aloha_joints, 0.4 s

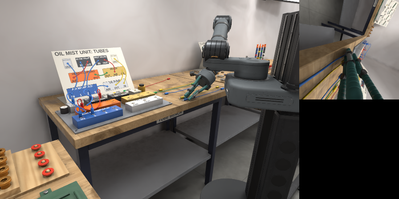R joints 4 92 57 125 12 69 10, 338 -88 840, 51 70 -49, -55 71 44, 19. Torso joints 714. Base. Camera 253 963 1184, 26 -91 -33, -96 -28 0
[0.073, 1.606, 0.993, 2.185, 0.203, 1.206, 0.180, 0.15, 0.714, 0.000, 0.000, 0.000]

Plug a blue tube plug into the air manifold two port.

[0.072, 1.607, 0.994, 2.183, 0.202, 1.197, 0.184, 0.08, 0.714, 0.000, 0.000, 0.000]
